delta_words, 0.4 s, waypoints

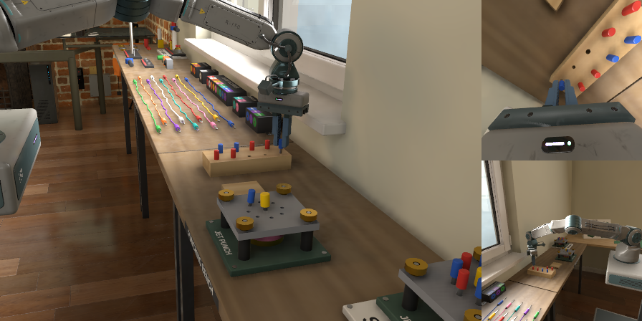R 102 361 1093, 0 100 0, -89 0 46, 11. Base. Camera 428, 1 35 94, 100 -2 0

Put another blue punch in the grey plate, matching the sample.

R up 28 near 2 tipaway 0 close 11 B500500500
